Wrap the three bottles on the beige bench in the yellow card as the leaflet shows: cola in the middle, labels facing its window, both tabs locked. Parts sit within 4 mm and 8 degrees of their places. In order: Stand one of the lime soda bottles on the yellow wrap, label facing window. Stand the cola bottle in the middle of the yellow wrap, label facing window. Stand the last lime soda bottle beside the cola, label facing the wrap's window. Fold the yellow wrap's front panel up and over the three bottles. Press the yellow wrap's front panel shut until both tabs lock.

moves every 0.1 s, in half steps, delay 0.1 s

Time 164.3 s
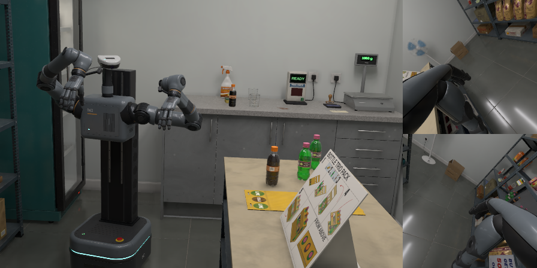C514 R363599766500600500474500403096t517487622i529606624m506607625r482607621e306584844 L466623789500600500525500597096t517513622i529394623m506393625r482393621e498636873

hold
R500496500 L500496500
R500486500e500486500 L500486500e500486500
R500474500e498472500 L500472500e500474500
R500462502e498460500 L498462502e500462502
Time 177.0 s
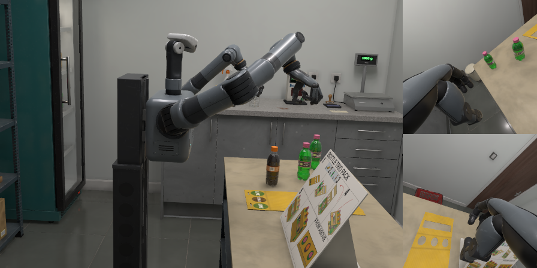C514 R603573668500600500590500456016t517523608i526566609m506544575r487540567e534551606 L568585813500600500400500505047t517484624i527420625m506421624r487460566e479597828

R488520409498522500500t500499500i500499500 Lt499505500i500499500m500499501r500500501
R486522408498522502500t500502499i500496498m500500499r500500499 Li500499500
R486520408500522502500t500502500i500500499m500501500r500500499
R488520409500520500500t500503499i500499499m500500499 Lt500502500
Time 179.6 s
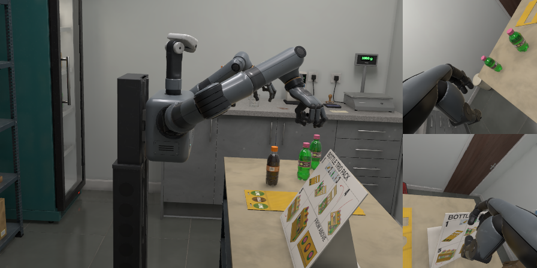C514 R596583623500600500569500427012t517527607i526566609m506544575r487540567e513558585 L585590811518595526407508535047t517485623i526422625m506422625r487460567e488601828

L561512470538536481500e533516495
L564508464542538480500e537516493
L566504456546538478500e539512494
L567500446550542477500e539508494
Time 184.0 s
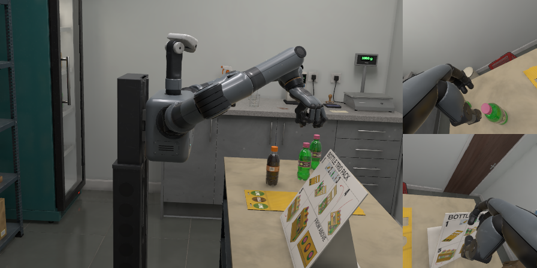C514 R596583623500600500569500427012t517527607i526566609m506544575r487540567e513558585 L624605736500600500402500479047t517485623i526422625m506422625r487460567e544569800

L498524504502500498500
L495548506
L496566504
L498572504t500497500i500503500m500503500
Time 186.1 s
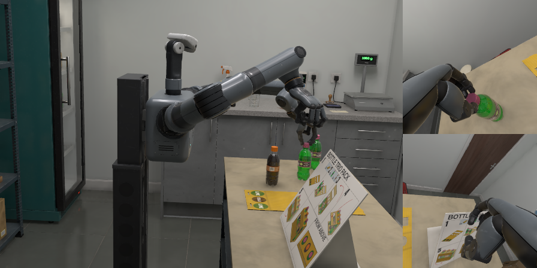C514 R596583623500600500569500427012t517527607i526566609m506544575r487540567e513558585 L623625737501600501402501479018t517471623i525435624m506436624r487459558e544576803

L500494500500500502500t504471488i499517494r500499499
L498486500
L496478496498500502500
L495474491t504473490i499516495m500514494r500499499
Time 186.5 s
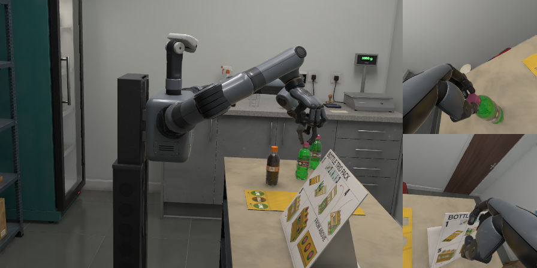C514 R597583623500600500569500427012t517527607i526566609m506544575r487540567e513558585 L623624737499600500402500479018t517471623i525436624m506436624r487458557e544575803

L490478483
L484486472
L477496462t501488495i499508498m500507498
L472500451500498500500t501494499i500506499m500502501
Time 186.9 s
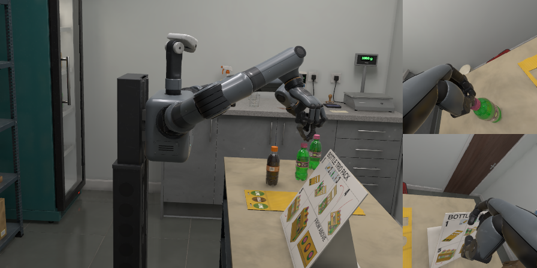C514 R596583623500600500569500427012t517527607i526566609m506544575r487540567e513558585 L621620732499600500402499479000t518454618i524444622m506448619r486457556e544574801

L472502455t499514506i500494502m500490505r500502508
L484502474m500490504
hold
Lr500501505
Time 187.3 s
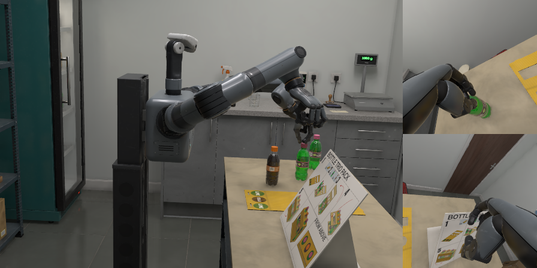C514 R596583623500600500569500427012t517527607i526566609m506544575r487540567e513558585 L616620725500600500402500478008t517465623i525440624m506440624r487459563e547574798

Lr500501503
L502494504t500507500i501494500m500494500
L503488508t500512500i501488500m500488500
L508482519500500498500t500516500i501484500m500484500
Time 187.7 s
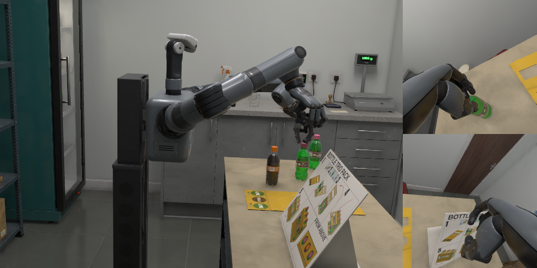C514 R596583623500600500569500427012t517527607i526566609m506544575r487540567e513558585 L617620726499600499402499478019t517471624i525435624m506436624r487460567e547573798

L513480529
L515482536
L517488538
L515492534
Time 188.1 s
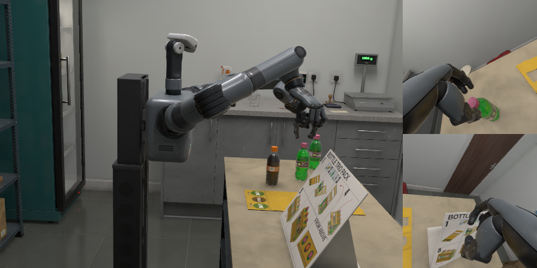C514 R596583623500600500569500427012t517527607i526566609m506544575r487540567e513558585 L619616732500600500402500478046t517484624i526422624m506422624r487460567e545572801

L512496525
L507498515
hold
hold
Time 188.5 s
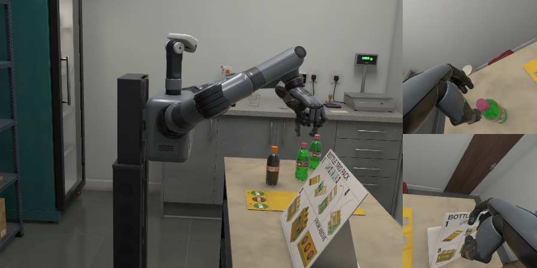C514 R596583623500600500569500427012t517527607i526566609m506544575r487540567e513558585 L622615737500600500402500478047t517485624i526421624m506422624r487460567e543572803

L496512498502500500500
L494526495
L496536496
L498540498t500496500i500502500m500502500
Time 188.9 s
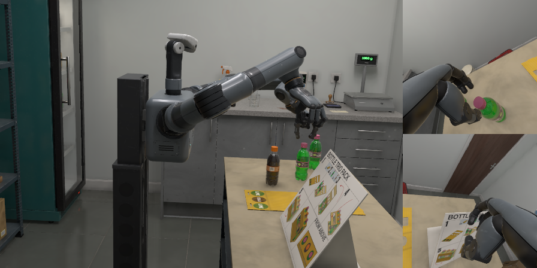C514 R596583623500600500569500427012t517527607i526566609m506544575r487540567e513558585 L621619736500600500402500478047t517485624i526421624m506422624r487460567e543573803

L498534498t500491500i499508500m500508500
L498526500t500488500i499511500m500512500
L500516500t500489500i499511500m500512500
L500508500i499508500
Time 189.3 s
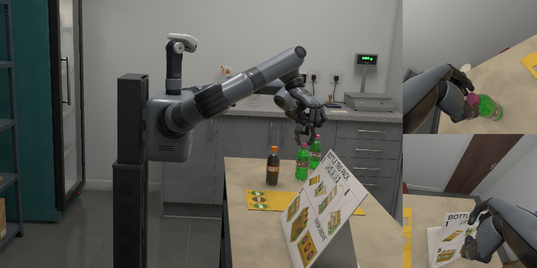C514 R596583623500600500569500427012t517527607i526566609m506544575r487540567e513558585 L621626736500600500402500478028t517475624i526430624m506431625r487460567e543576803

Lt500494498i500502499m500502499r500500499
Lt502481493i500507497m500507496r500500497
Lt504469487i499513496m500513494
Lt504470487i499515495m500515493r500500497
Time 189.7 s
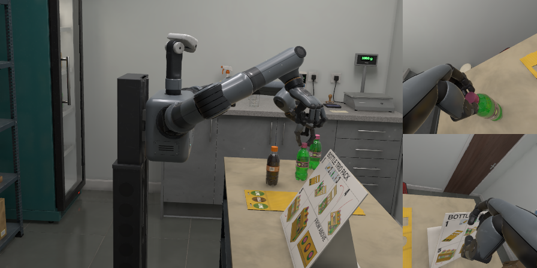C514 R596583623500600500569500427012t517527607i526566609m506544575r487540567e513558585 L621626736500600500402500478020t517470623i525433624m506434624r487460565e544576803

Lt503470488i499517495m500517494r500500497
Lm500517493r500500497
Lr500500497
Lt504469487r500500497
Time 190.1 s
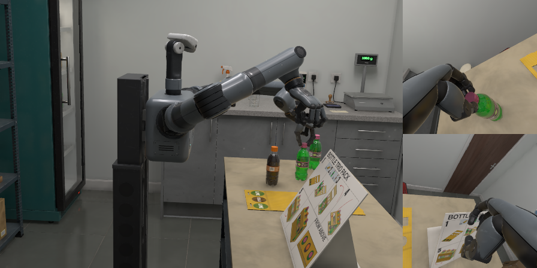C514 R596583623500600500569500427012t517527607i526566609m506544575r487540567e513558585 L621626736500600500402500478018t517470623i525434624m506434624r487460561e544576803

hold
Lr500499498
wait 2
L500490500r500499499
L500482500
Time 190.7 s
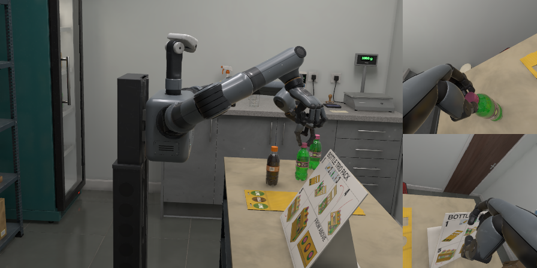C514 R596583623500600500569500427012t517527607i526566609m506544575r487540567e513558585 L621626736500600500402500478018t517470623i525434624m506434624r487459558e544576803

L498476496
L495476491
L490480481
L484486472
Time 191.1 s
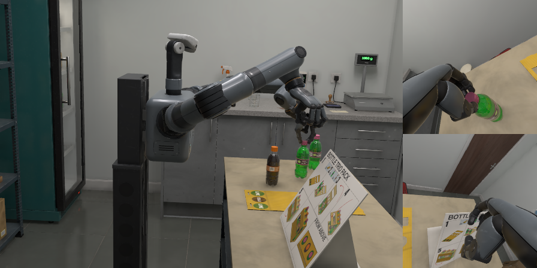C514 R596583623500600500569500427012t517527607i526566609m506544575r487540567e513558585 L621622735500600500402500478018t517470623i525434624m506434624r487458557e544575803

L479492462
L474496451500498500500
L467498441
L462498432
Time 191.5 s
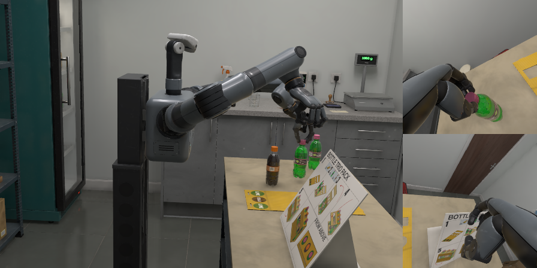C514 R596583623500600500569500427012t517527607i526566609m506544575r487540567e513558585 L616621727500600500403500477018t517470623i525434624m506434624r487458557e546574799

L459498428
L457498426
L455498425500498502500
L453498425
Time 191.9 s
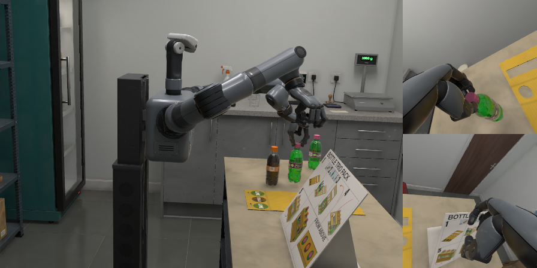C514 R596583623500600500569500427012t517527607i526566609m506544575r487540567e513558585 L608621712500600500403500477018t517470623i525434624m506434624r487458557e552573791

L451498425
L451498425
L451498427
L450498429
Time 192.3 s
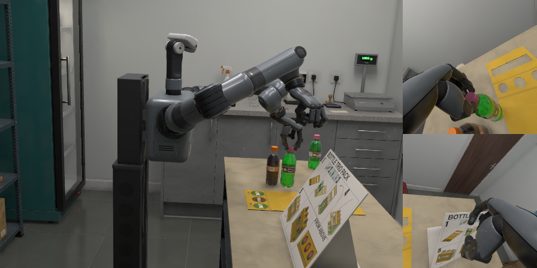C514 R596583623500600500569500427012t517527607i526566609m506544575r487540567e513558585 L597621696499600500403500476018t517470623i525434624m506434624r487458557e558572779

L448498429
L448498429500498500500
L446498429e507480428
L446498431e501472428
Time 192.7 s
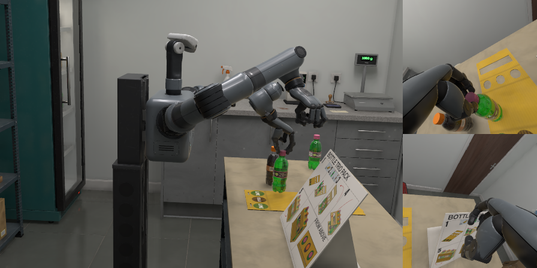C514 R596583623500600500569500427012t517527607i526566609m506544575r487540567e513558585 L586621681499600500403500476018t517470623i525434624m506434624r487458557e561571764

L448496433e495468427
L450498437e490466431
L455498444e488474435
L458498450498498500500e485476442
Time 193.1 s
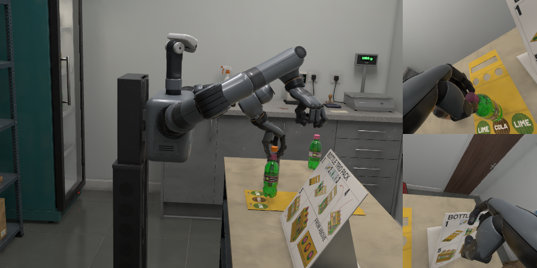C514 R596583623500600500569500427012t517527607i526566609m506544575r487540567e513558585 L575621666500600501403500475018t517470623i525434624m506434624r487458557e560565748

L466500459e485478450
L471500465e488486461
L480502474e491494471
L486504483
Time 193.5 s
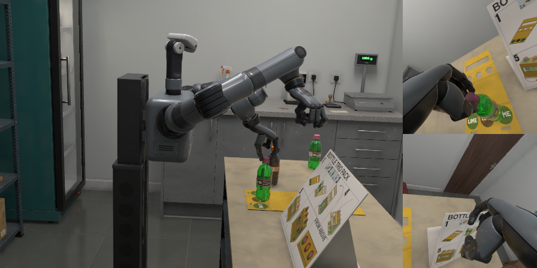C514 R596583623500600500569500427012t517527607i526566609m506544575r487540567e513558585 L567621657500600500403500474018t517470623i525434624m506434624r487458557e557561737

L491502491
L494502495500500500500
hold
hold
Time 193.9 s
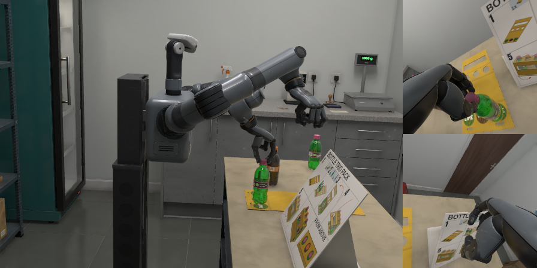C514 R596583623500600500569500427012t517527607i526566609m506544575r487540567e513558585 L565622654500600500403500474018t517470623i525434624m506434624r487458557e556561734

L500498500
hold
hold
L500500498
L502500496
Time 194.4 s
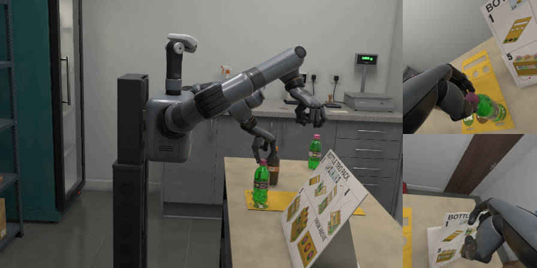C514 R596583623500600500569500427012t517527607i526566609m506544575r487540567e513558585 L565623654500600500403500474018t517470623i525434624m506434624r487458557e556561734

L502502496
L502504498500502500500
L502506498
L504504498
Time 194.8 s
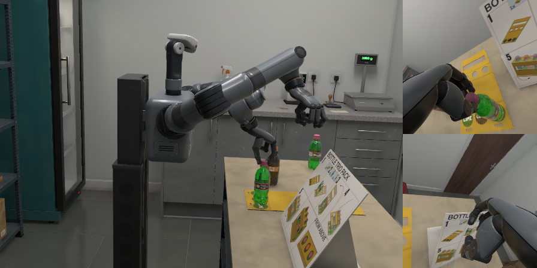C514 R596583623500600500569500427012t517527607i526566609m506544575r487540567e513558585 L565623653500600500403500475018t517470623i525434624m506434624r487458557e556561733

L502506498
L500506500
L498506500
L498506500t503477492i499512496m500513495r500499500
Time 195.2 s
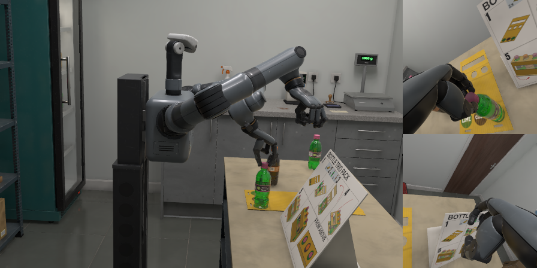C514 R596583623500600500569500427012t517527607i526566609m506544575r487540567e513558585 L566625652500600500403500475018t517470623i525434624m506434624r487458557e556562733

Lt501492498i500504499m500504499r500499500
Lt500501500i500499500m500499500r500501500
L502504502t500501500i500499500r500501500
Lt500501500i500498500m500498500
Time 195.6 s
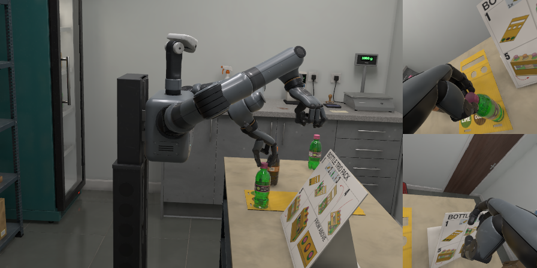C514 R596583623500600500569500427012t517527607i526566609m506544575r487540567e513558585 L566625652500600500403500475021t517471623i525433624m506434624r486457557e556562733

Lt500501500i500498500m500497500
Lt500506500i501494500m500494500r500500502
Lt500509500i501493500m500494500r500501505
Lt500506500i500496500m500496500r500501505
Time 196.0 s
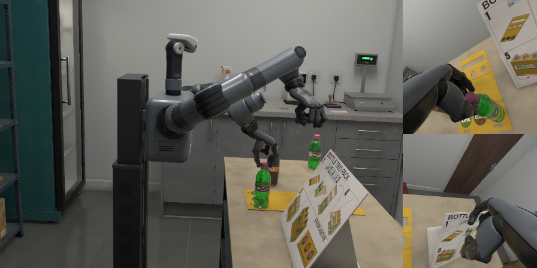C514 R596583623500600500569500427012t517527607i526566609m506544575r487540567e513559585 L566626653500600500403500475027t517474623i526430624m506430624r487458557e557562733

Lr500501506
Lr500501505
hold
Lr500500502
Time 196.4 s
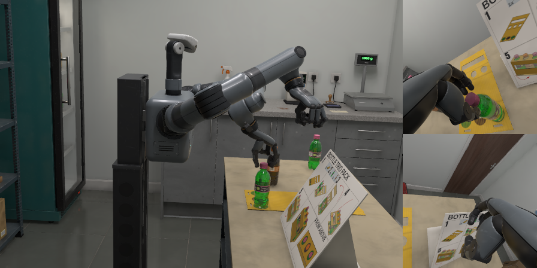C514 R596583623500600500569500427012t517527607i526566609m506544575r487540567e513558585 L566626653500600500403500475037t517480623i526426624m506426624r487460565e557562733

hold
hold
L500488500t500505500i500496500m500495500
L500476500
L500466500
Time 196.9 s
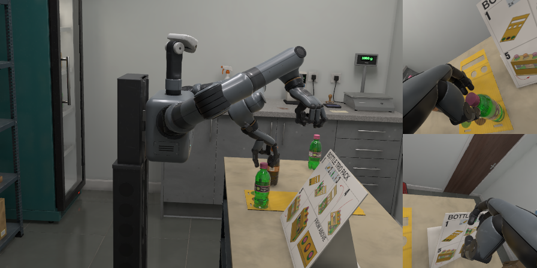C514 R596583623500600500569500427012t517527607i526566609m506544575r487540567e513558585 L566625653500600500403500475039t517481623i526425624m506425624r487460566e556562733

L500462502
L503466512500496500500
L506476525500492500500e496478518
L510486539500486500500e494470526
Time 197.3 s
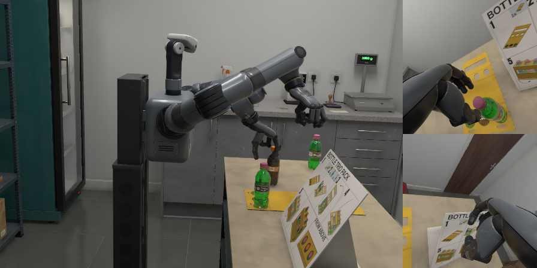C514 R596583623500600500569500427012t517527607i526566609m506544575r487540567e513558585 L566618653500600500403500474047t517485623i526422624m506421624r487460566e556559735

L515492556500480500500e497474536
L521496574500474500500e494470548
L526498587502468500500e495474556
L527498595502464500500e492474560
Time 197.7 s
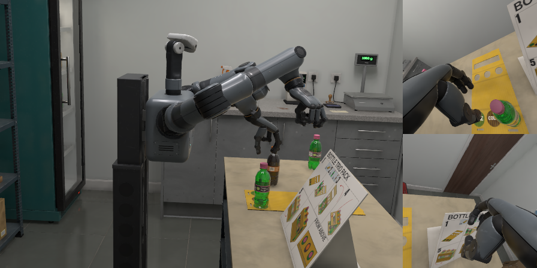C514 R596583623500600500569500427012t517527607i526566609m506544575r487540567e513558585 L570616665500600499408500461047t517485623i526422624m506421624r487460566e555552743

L527500599500464500500e488474563
L527500599500464500500e490484565
L527500599502464502500e490492565
L529500599502464502500e482484559
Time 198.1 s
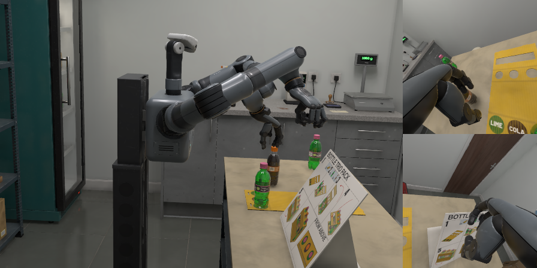C514 R596583623500600500569500427012t517527607i526566609m506544575r487540567e513558585 L576615686500600499422500438047t517485623i526422624m506421624r487460566e553548757

L529500599502464500500e478484558
L526500591502466500500e483494555
L523500580502470500500
L517500560502478500500
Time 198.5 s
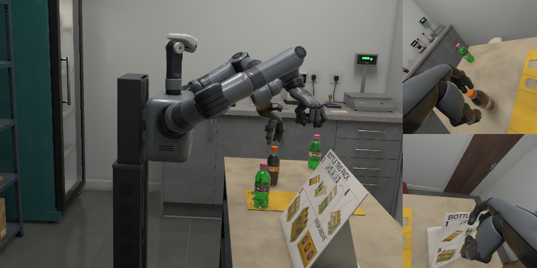C514 R596583623500600500569500427012t517527607i526566609m506544575r487540567e513558585 L582616706500600499441500420047t517485623i526422624m506421624r487460566e549546770

L511500537502486500500
L504500516
hold
hold
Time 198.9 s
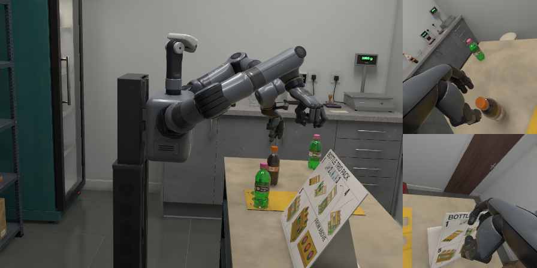C514 R596583623500600500569500427012t517527607i526566609m506544575r487540567e513558585 L585616716500600500450500413047t517485623i526422624m506421624r487460566e548546776

hold
L502512500
L504524498
L502534498
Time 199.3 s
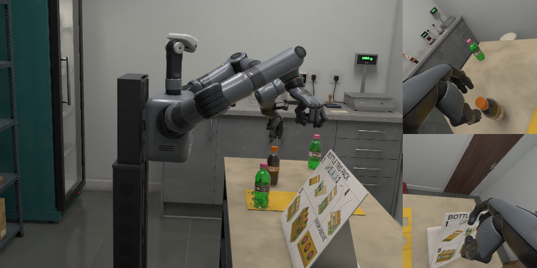C514 R596583623500600500569500427012t517527607i526566609m506544575r487540567e513558585 L585616716500600500450500413047t517485623i526422624m506421624r487460566e548547775

L502538498t500497500i500502500m500502500
L500534500498500500500t500491500i499507500m500508500
L498524500t500488500i499511500m500511500
L498514502t500489500i499511500m500511500
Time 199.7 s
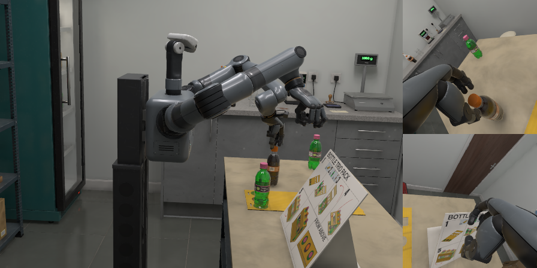C514 R596583623500600500569500427012t517527607i526566609m506544575r487540567e513558585 L586624715500600500450500413041t517482623i526425624m506424624r487460566e551550774

L500508500t500491500i499510500m500510500
Lt500499500i500501500m500501500
Lt502489497i500504499m500503498r500500498
Lt503476491i499510496m500509495r500500497
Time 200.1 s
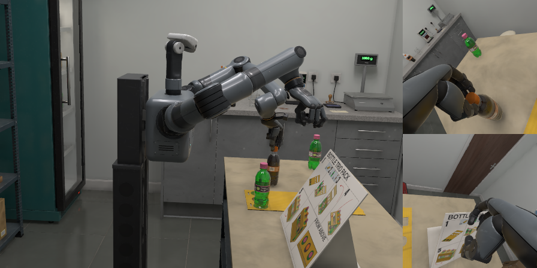C514 R596583623500600500569500427012t517527607i526566609m506544575r487540567e513558585 L585626715500600500450500413023t516473624i525434625m506434624r487460566e551550774

Lt504469487i499516495m500514494
Lt502478492i499513496m500510496r500500497
Lt502480493i499514496m500511496r500500497
Lr500500497
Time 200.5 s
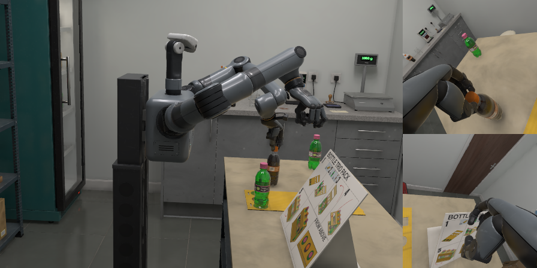C514 R596583623500600500569500427012t517527607i526566609m506544575r487540567e513558585 L585626715500600500450500413019t517470622i525434624m506435623r487460563e551551774

Lr500500497
hold
Lm500510497r500499497
hold
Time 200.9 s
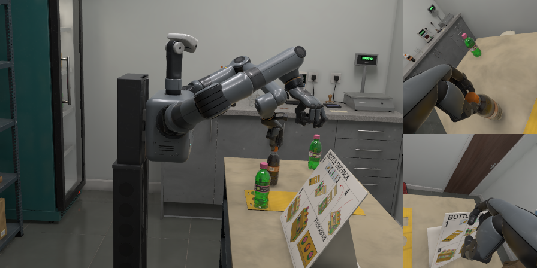C514 R596583623500600500569500427012t517527607i526566609m506544575r487540567e513558585 L585626715500600500450500413019t517471623i525434624m506435623r487460559e551551774

hold
L500492500m500510496r500499499
L500482500502498500500
L500476498502494500500t503477492i499514496m500511495r500499499
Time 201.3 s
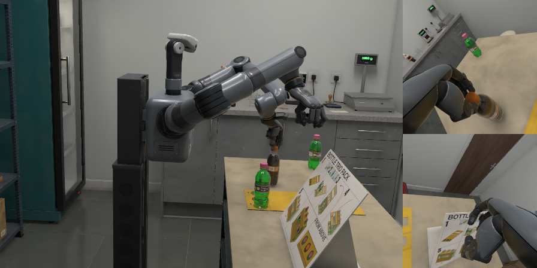C514 R596583623500600500569500427012t517527607i526566609m506544575r487540567e513558585 L585625715500600500451500413019t517470623i525434624m506435624r487458557e551550774

L498478498500490500500t503474490i499516495m500513494
L496480496500482500500t504471488i499517494m500514494
L497486494500474500500t504469487i499518494m500515493e498484474
L497494490500468500500e496474461
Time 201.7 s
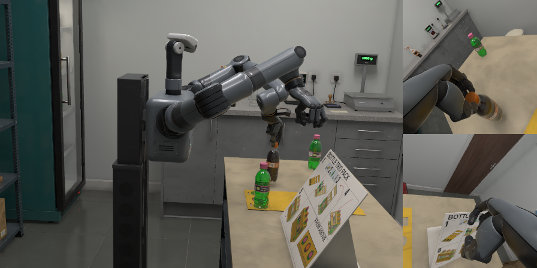C514 R596583623500600500569500427012t517527607i526566609m506544575r487540567e513558585 L585621715500600500460500408019t516470622i525434624m506436624r486458556e551549773

L495498486500464500500e494472455
L494498483500462500500e502486460
L492496483500462500500e502492462
L492498483500462500500e500492462
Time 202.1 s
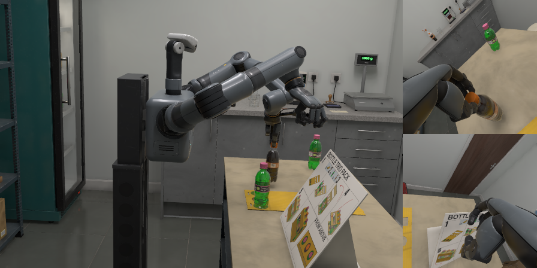C514 R596583623500600500569500427012t517527607i526566609m506544575r487540567e513558585 L584621711500600500486500401018t516470623i525435624m506436624r486458556e550545764

L492498481500462500500e503498466
L492498479500462500500e505502468
L490500479500464502500e501498466
L490498481500464500500t506470488m500515494e501498470
